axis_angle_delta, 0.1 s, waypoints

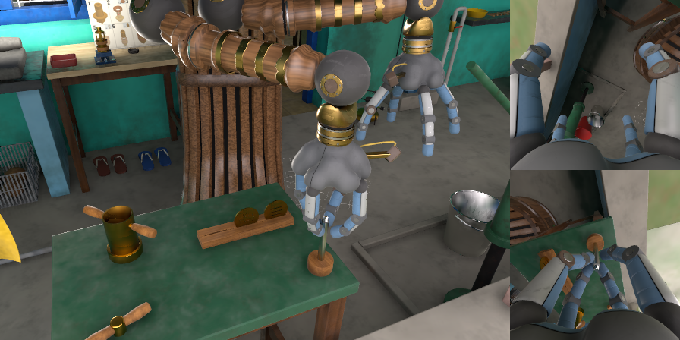R 693 182 119, 0 0 -100, 77 -64 0, 10, tips 0 -15 180, 26 0 179, 0 15 180, -14 0 180. L 446 420 184, 13 6 -99, 1 -100 -6, 195, tips 0 110 179, 110 0 179, 0 -110 179, -110 0 179. Base. Camera 1266 27 609, -84 4 -54, 4 100 1

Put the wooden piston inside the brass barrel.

right position: 0.0 0.0 0.0; gripper: 0.9; thumb: 0.0 -0.1 -0.2; index: 0.0 0.0 0.0; middle: 0.0 -0.1 -0.1; ring: 0.6 0.0 -0.1
left position: 0.0 0.0 0.0; rotation: -0.87 0.48 0.12 0.3
base: 0.0 0.0 0.0
